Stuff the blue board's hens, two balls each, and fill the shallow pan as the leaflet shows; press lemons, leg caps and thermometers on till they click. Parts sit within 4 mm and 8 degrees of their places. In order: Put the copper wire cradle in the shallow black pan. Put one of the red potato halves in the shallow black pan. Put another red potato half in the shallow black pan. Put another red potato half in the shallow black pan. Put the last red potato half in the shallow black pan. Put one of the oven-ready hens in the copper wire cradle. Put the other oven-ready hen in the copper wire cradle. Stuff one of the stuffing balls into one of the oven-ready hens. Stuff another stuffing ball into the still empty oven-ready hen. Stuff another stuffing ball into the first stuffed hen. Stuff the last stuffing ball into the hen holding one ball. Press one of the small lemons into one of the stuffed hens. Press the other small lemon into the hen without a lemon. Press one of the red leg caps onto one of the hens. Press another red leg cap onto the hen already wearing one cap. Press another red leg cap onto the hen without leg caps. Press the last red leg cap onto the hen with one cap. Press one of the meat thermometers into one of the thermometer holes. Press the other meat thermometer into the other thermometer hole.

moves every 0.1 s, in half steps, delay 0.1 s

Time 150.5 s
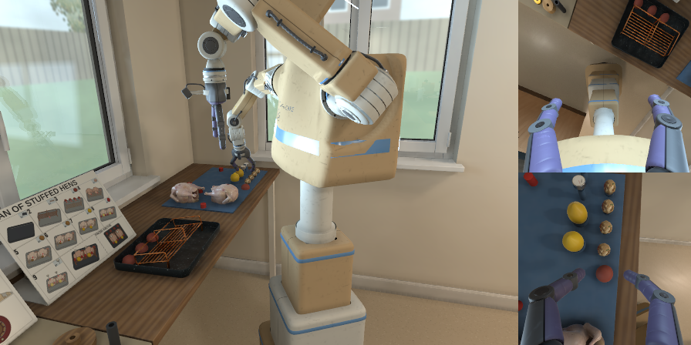C519 R479640672510590543597500477058t500462646i500537646e501531629 L473556480500600500477500597126t500575646i500426647e498477431

hold
R504514497
R504536497
R503554495
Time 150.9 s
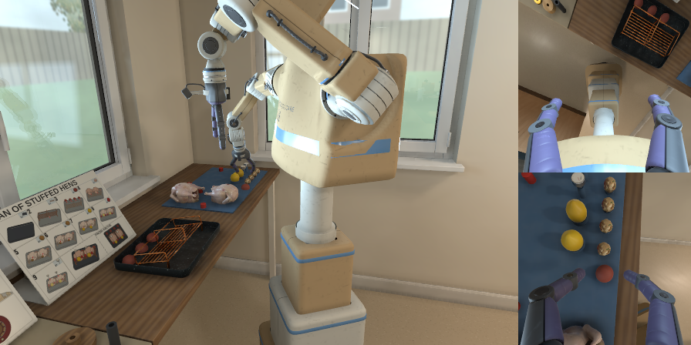C519 R479644672510590543597500477058t500462646i500537646e503537628 L473556480500600500477500597126t500575646i500426647e498477431

R504564493
R503562495
R503554495
R502538497
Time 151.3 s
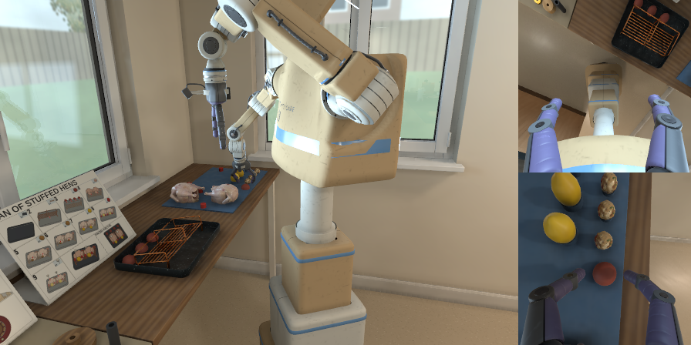C519 R479659671510590543597500477058t500462646i500537646e504553623 L473556480500600500477500597126t500575646i500426647e498477431

R502526497
R502512497
R504500497
hold
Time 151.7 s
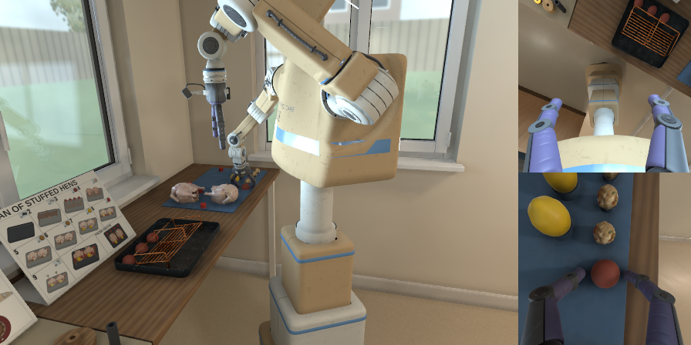C519 R479663671510590543597500478058t500462646i500537646e503557621 L473556480500600500477500597126t500575646i500426647e498477431

Rt500506500i500494500
Rt500512500i500488500
Rt500512500
Rt500501500i500498500
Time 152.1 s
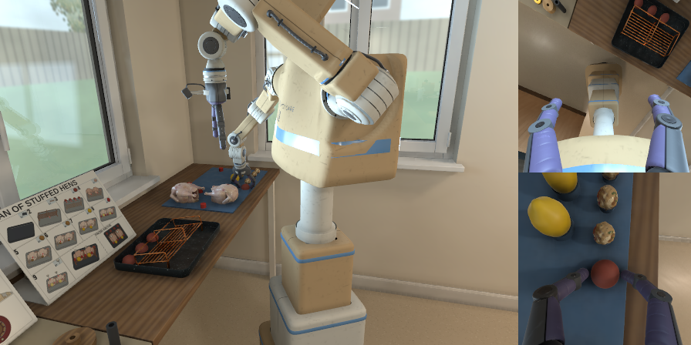C519 R479663671510590543597500478041t500472646i500529647e503557621 L473556480500600500477500597126t500575646i500426647e498477431

Rt500504499i500492498
Rt500509497i500485496
Rt500513496i500480494
Ri500482495
Rt500513497i500481495
Rt500513497i500482495
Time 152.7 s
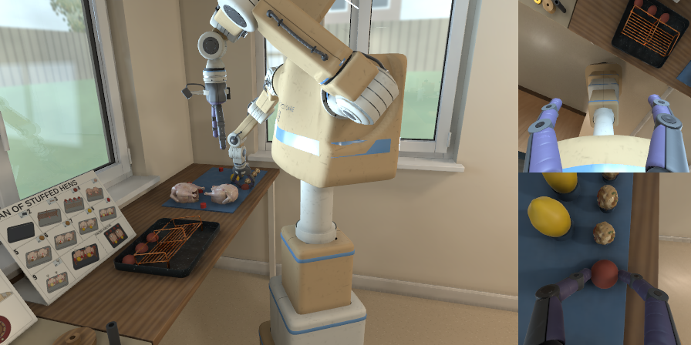C519 R479663671510590543597500478037t500473646i500526646e503557621 L473556480500600500477500597126t500575646i500426647e498477431

hold
hold
hold
R505496498
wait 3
R505474498
R504448497
R498428492499498502500
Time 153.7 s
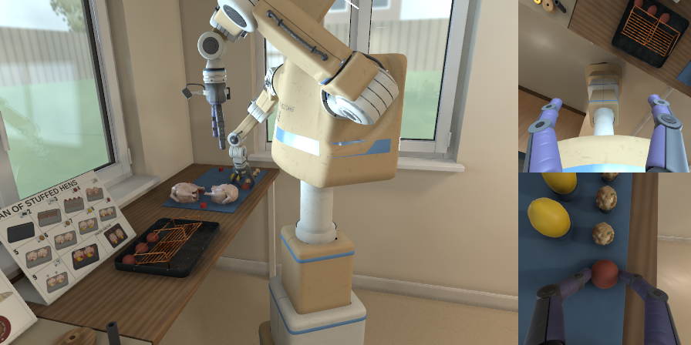C519 R479661671510590543597500478037t500473646i500527646e504555622 L473556480500600500477500597126t500575646i500426647e498477431

R491418479498494499500
R472424452498486499500
R453434428500476500500
R442446415500470500500
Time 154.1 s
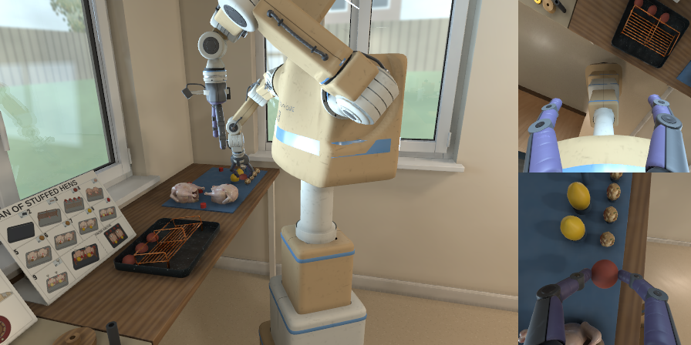C519 R476646666507590543599501483037t500473646i500527646e503538628 L473556480500600500477500597126t500575646i500426647e498477431

R437456408498468499500
R435470407498468499500
R435482407500468500500
R433490403500466500500
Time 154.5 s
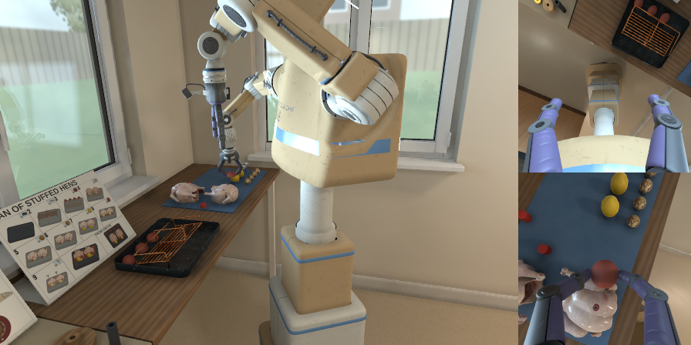C519 R460637645496590544600500510037t500473646i500527646e500537627 L473556480500600500477500597126t500575646i500426647e498477431

R429494401500466500500
R433496403500468500500
R434498401500466500500
R432500400500466500500e454550456
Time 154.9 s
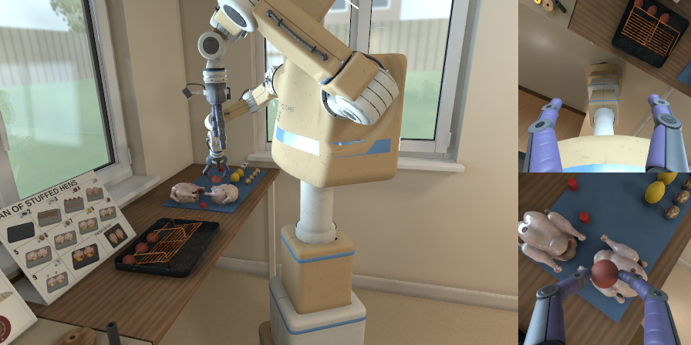C519 R444636623485590541594500535037t500473646i500527646e495553620 L473556480500600500477500597126t500575646i500426647e498477431

R433502403500466500500e446534454
R434502406501466503500e448528453
R435504404499466502500
R435504404500466500500
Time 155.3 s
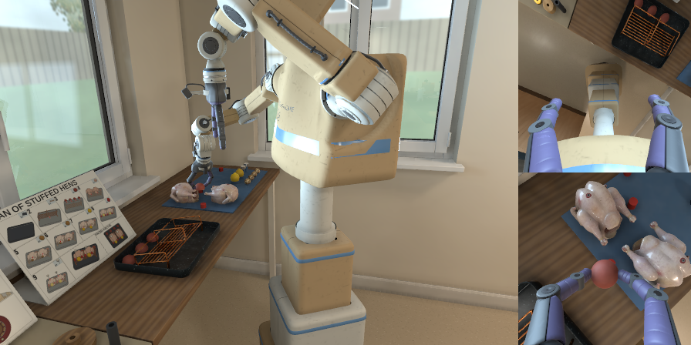C519 R428637602475590536582500558037t500473646i500527646e483560609 L473556480500600500477500597126t500575646i500426647e498477431

R435504404500466500500
R435504404499468502500
R436504405501468503500
R441506410501468503500
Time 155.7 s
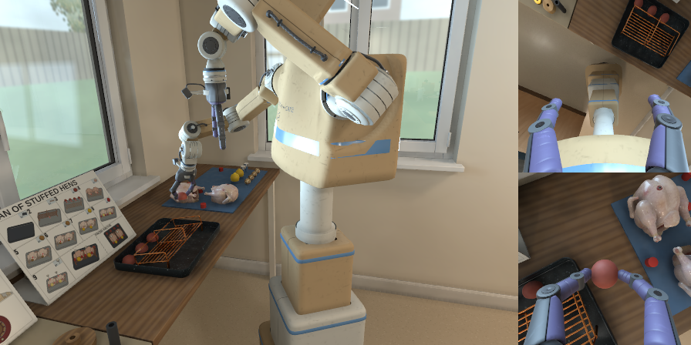C519 R413639581467590529565499576037t500473646i500527646e473564596 L473556480500600500477500597126t500575646i500426647e498477431

R446504420499472502500
R460502441499478502500
R472500459499484502500
R489498478
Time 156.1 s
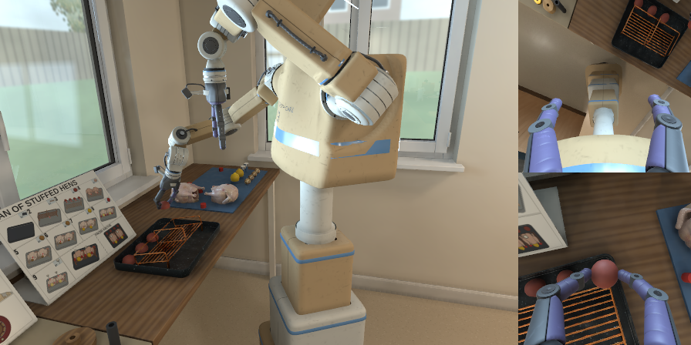C519 R401641566462590522549499587037t500473646i500527646e468564587 L473556480500600500477500597126t500575646i500426647e498477431

hold
R504496497499500502500
hold
R503500499
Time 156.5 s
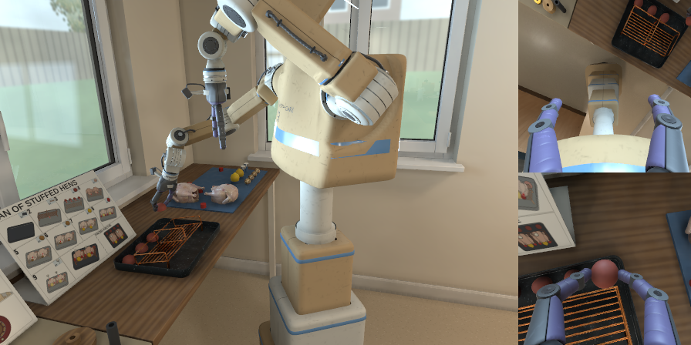C519 R400641564461590521547500588037t500473646i500527646e467564587 L473556480500600500477500597126t500575646i500426647e498477431

R503518499
R503538499
R503554499497500501500
R503564499
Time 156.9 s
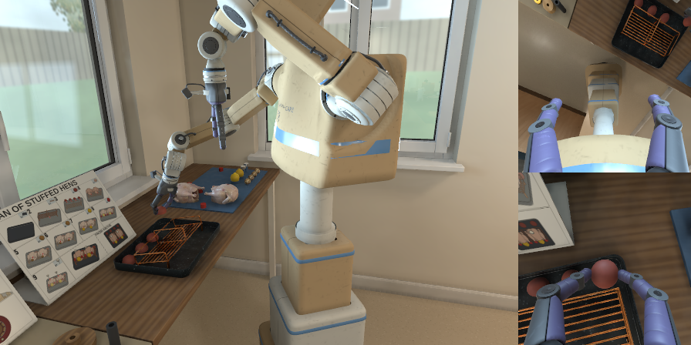C519 R400647564461590521547500588037t500473646i500527646e468566585 L473556480500600500477500597126t500575646i500426647e498477431

R503562499
R503554499
R505540498
R505526498
